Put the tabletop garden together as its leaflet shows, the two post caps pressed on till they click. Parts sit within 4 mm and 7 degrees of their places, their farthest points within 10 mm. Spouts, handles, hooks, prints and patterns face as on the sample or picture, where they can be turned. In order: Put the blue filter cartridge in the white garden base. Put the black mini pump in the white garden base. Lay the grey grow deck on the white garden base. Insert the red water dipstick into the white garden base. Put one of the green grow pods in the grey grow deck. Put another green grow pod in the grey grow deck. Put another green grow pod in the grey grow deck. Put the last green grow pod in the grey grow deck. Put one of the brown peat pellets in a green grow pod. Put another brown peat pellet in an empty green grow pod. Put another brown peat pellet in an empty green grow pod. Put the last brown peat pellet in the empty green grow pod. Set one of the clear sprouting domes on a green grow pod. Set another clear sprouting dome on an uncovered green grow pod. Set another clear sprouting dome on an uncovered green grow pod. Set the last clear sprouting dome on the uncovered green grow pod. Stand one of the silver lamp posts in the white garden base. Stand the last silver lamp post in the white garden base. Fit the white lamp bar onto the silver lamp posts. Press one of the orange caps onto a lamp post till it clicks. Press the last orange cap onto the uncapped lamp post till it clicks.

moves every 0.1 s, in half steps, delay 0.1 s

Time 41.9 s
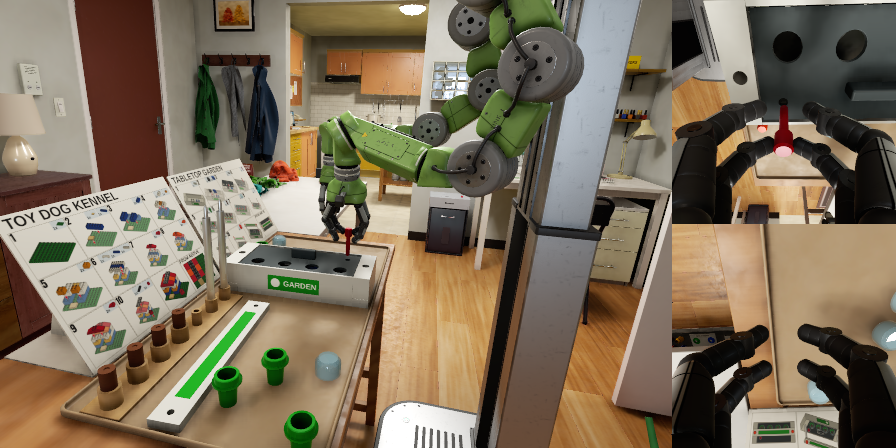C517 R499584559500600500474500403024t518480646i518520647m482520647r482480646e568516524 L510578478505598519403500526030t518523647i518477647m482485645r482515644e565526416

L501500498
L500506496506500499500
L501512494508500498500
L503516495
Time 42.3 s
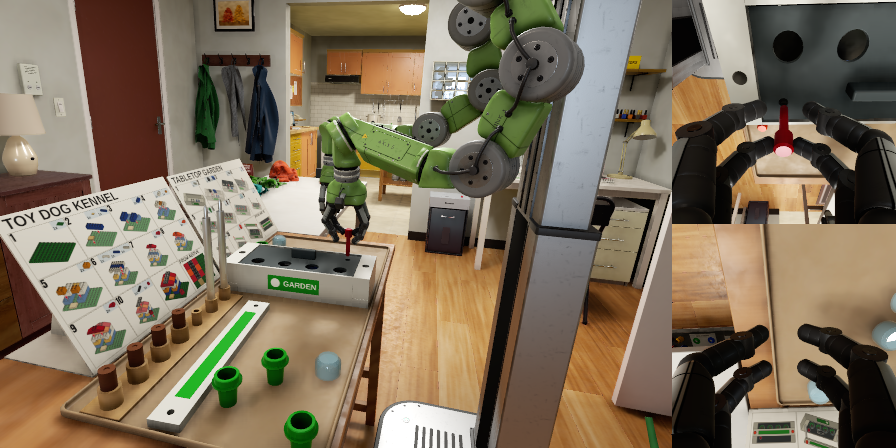C517 R499584559500600500474500403024t518480646i518520647m482520647r482480646e568516524 L510580477506597522403500526030t518523647i518477647m482485645r482515644e566526415

L502516497501500498500
L501522498
L503530499
L503536499
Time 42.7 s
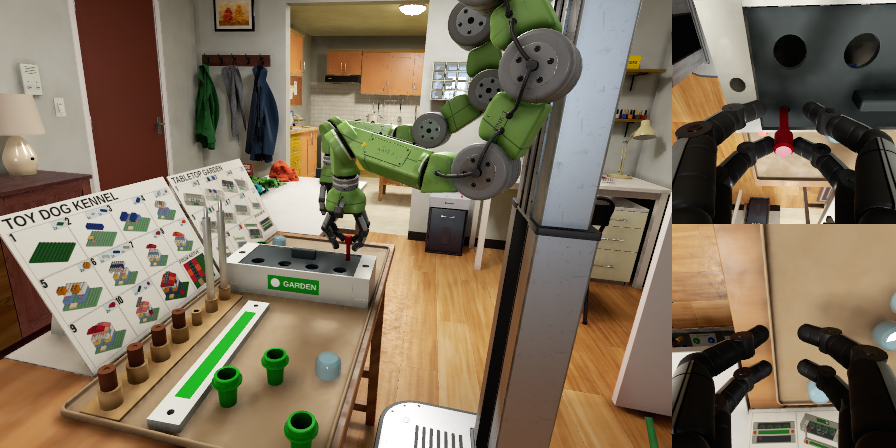C517 R499584559500600500474500403024t518480646i518520647m482520647r482480646e568516524 L510585477507597522403501526030t518523647i518477647m482485645r482515644e566527415

L501540498
L501532498
L501520498
L503510499
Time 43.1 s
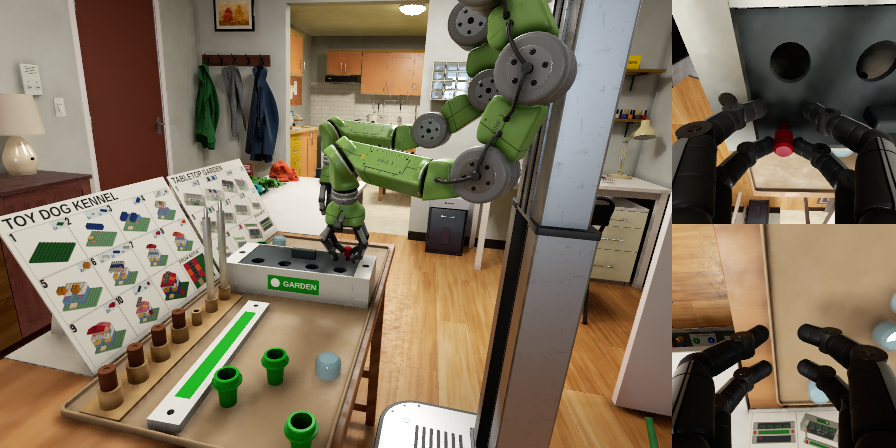C517 R499584559500600500474500403024t518480646i518520647m482520647r482480646e568516524 L510591477507597522403501526030t518523647i518477647m482485645r482515644e566528415

hold
hold
L501498498
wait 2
L502502504488500504500
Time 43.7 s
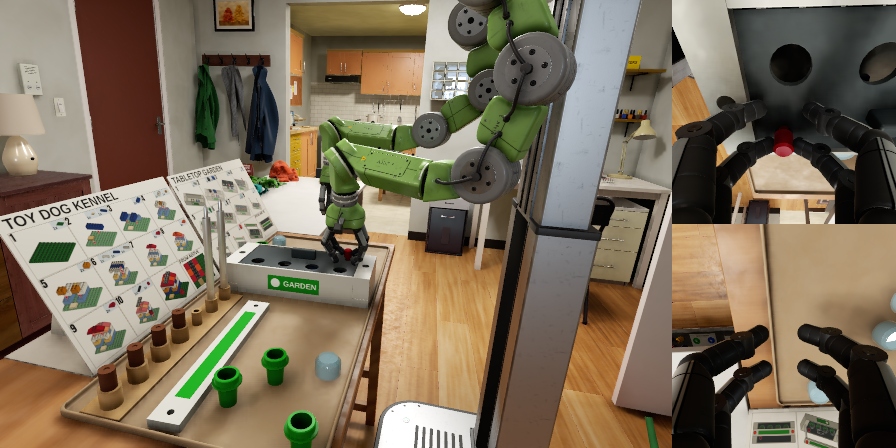C517 R499584559500600500474500403024t518480646i518520647m482520647r482480646e568516524 L510592477506598521403501525030t518523647i518477647m482485645r482515644e566528415

L503504507480500506500
L502502504485500505500
hold
L503500499
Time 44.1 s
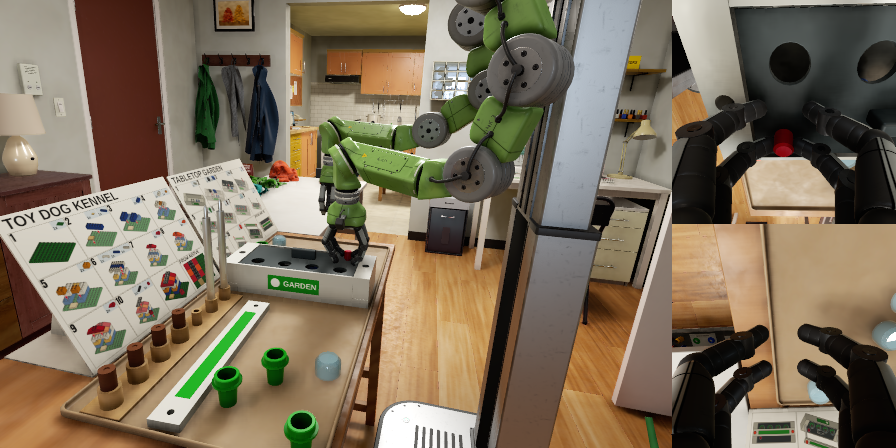C517 R499584559500600500474500403024t518480646i518520647m482520647r482480646e568516524 L510593478504599512403500526030t518523647i518477647m482485645r482515644e563528417

hold
Lm500497499r500503499
Lm500490499r500510499
Lm500491498r500509498
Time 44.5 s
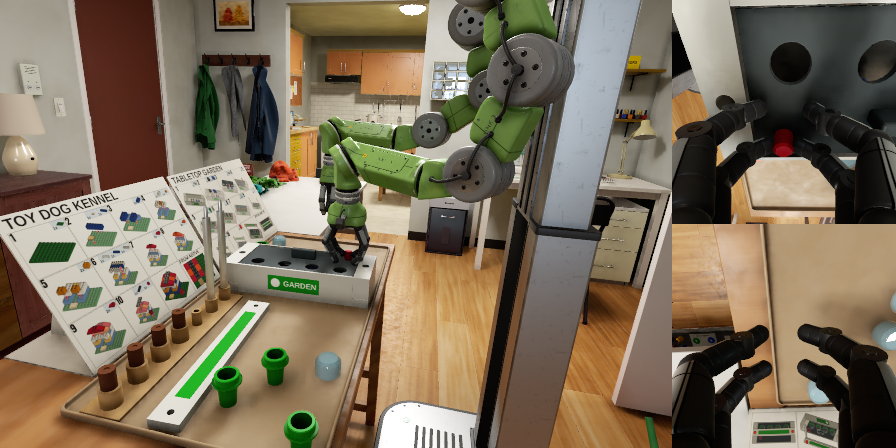C517 R499584559500600500474500403024t518480646i518520647m482520647r482480646e568516524 L510593478504599512403500526031t518524647i518477647m482483644r482518644e563528417

Lm500489499r500511499
Lm500496501r500504501
Lm500500501r500500501
Lm500503501r500497501
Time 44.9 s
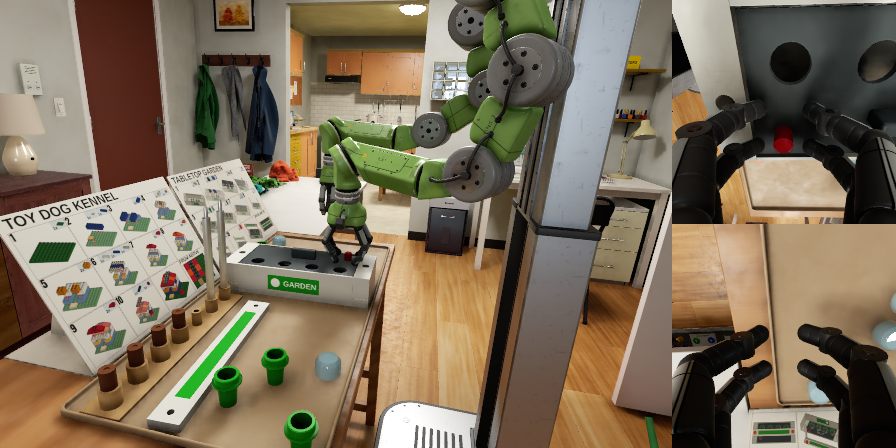C517 R499584559500600500474500403024t518480646i518520647m482520647r482480646e568516524 L510593478504599512403500526030t518523647i518477647m482474644r482526644e563528417

hold
hold
hold
L501484498t500506500i500495500m500495502r500505503
L500470496t500507500
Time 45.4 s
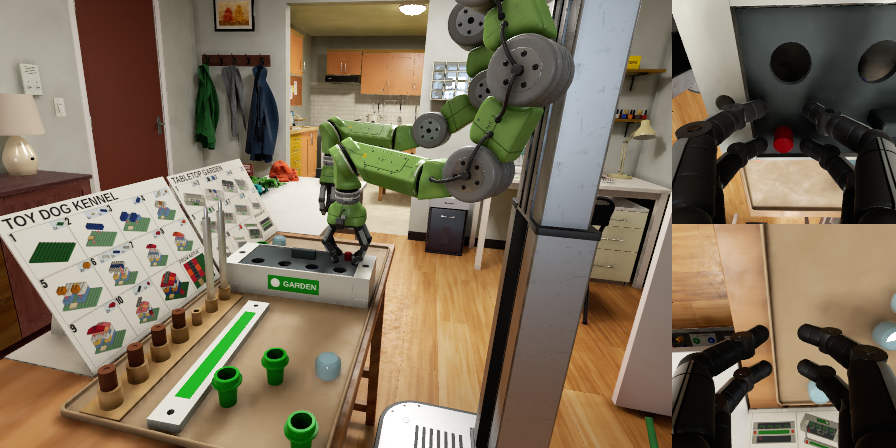C517 R499584559500600500474500403024t518480646i518520647m482520647r482480646e568516524 L510592478504599512403500526031t518524647i518477647m482477644r482523644e563528417

L490458482500494500500t500505500m500495502
L478456463497484501500t500501500
L464468440497476501500t500499500i500499500
L452486421497470501500
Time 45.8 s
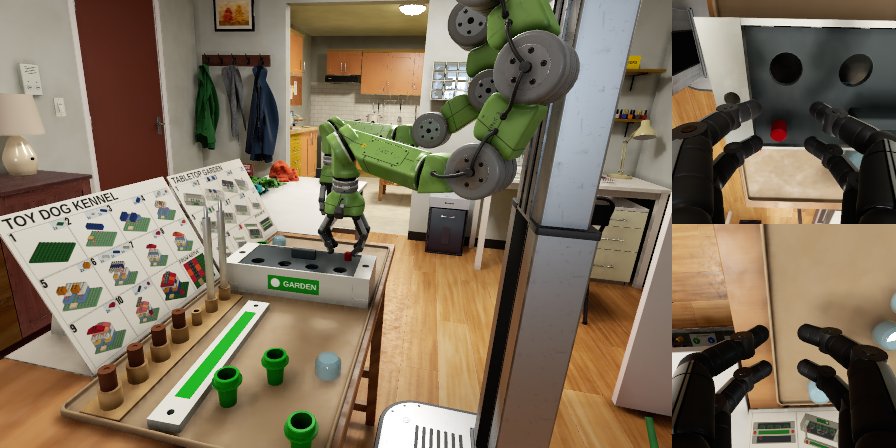C517 R499584559500600500474500403024t518480646i518520647m482520647r482480646e568516524 L506584472502599512402500518041t518529647i518472647m482472647r482528647e565526416

L447500411496466500500
L443506406496464500500
L441510405496462500500
L443510406494462501500
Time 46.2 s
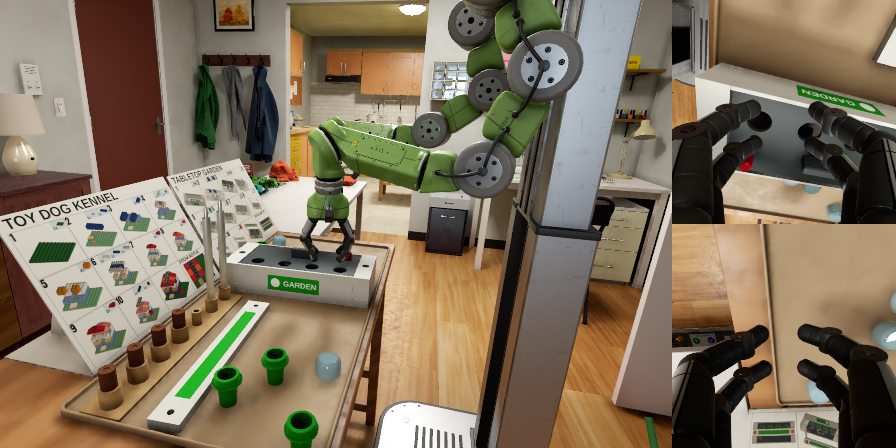C517 R499584559500600500474500403024t518480646i518520647m482520647r482480646e568516524 L493584450500599510401502488041t518529647i518472647m482472647r482528647e565526418

L448510405494464501500
R503498499 L450510401494464501500
L460512398496464500500
L466510395496464500500
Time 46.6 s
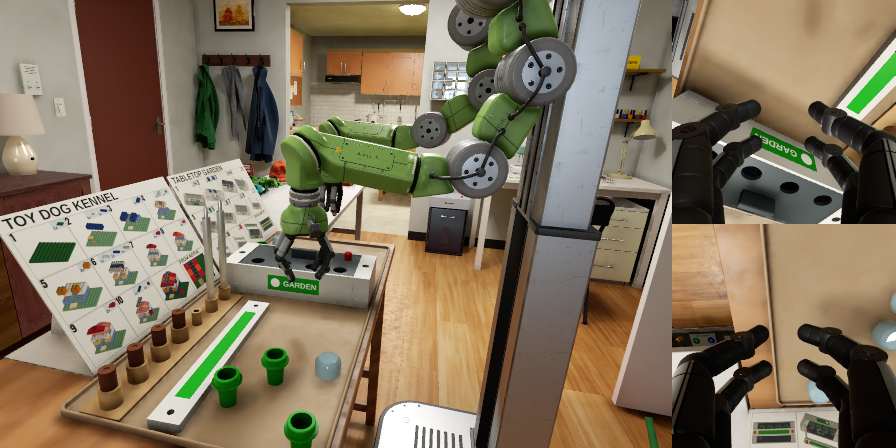C517 R499584559500600500474500403024t518480646i518520647m482520647r482480646e568516524 L482587428498600508408502461041t518529647i518472647m482472647r482528647e560527420

L477510392494464501500e478510498
L486512390496462500500
L497512390496462500500
L507508389496464500500
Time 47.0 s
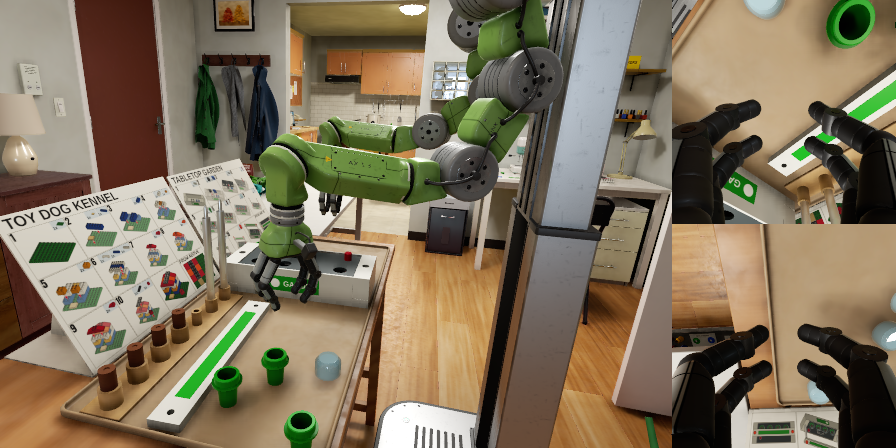C517 R499584559500600500474500403024t518480646i518520647m482520647r482480646e568517524 L478589405497600505422501437041t518529647i518472647m482472647r482528647e555528419

L518510391494464499500
L522510392495464497500
L527510392497464498500
L528510393497464498500
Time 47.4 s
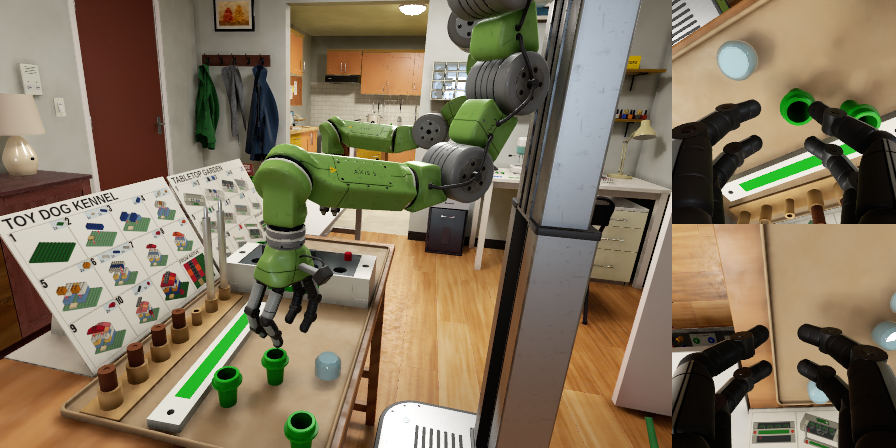C517 R499584559500600500474500403024t518480646i518520647m482520647r482480646e568516524 L482591384498600503439501420041t518529647i518472647m482472647r482528647e552528416

L527510395495464497500
L525510398495466497500
L524508411497470498500
L519506427497474498500
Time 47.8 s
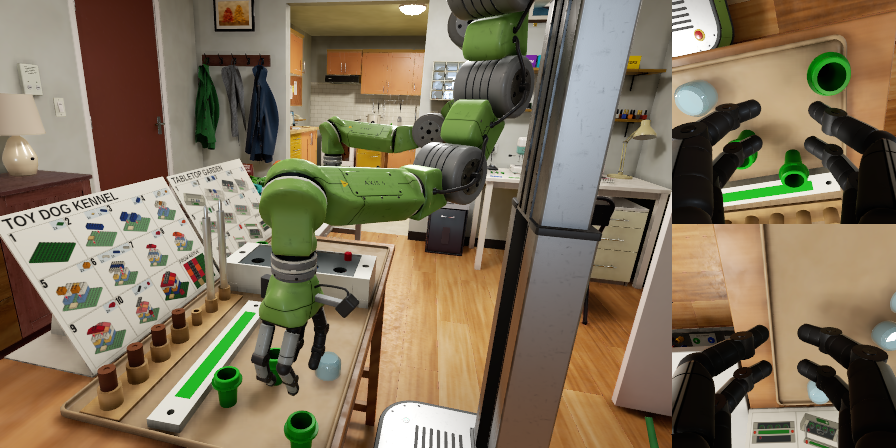C517 R499584559500600500474500403024t518480646i518520647m482520647r482480646e568517524 L489593359499600501465501406041t518529647i518472647m482472647r482528647e547527409

L514504450497482498500
L509502470498490499500
L506498487
hold
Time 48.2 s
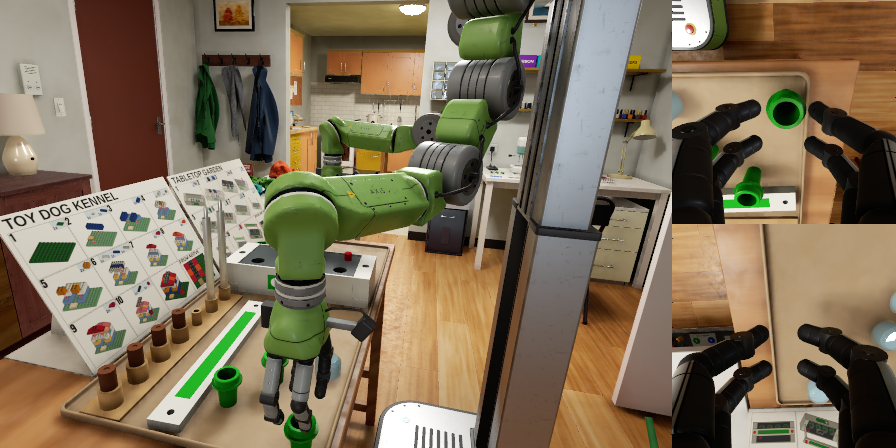C517 R499584558500600500474500403024t518480646i518520647m482520647r482480646e568516524 L491594351500600501474501404041t518529647i518472647m482472647r482528647e545527405

hold
hold
hold
L502516501
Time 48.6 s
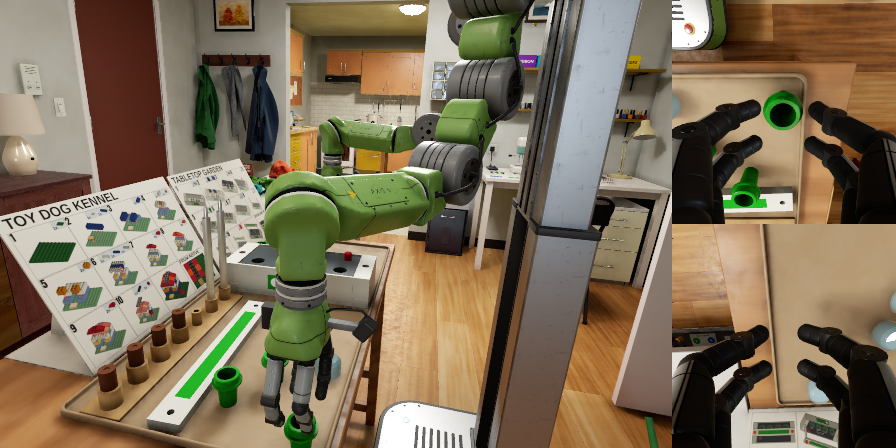C517 R499584559500600500474500403024t518480646i518520647m482520647r482480646e568516524 L491594351500600500473500404041t518529647i518472647m482472647r482528647e545527405

L502530501499498502500
L502532501
L502526501
L503514502
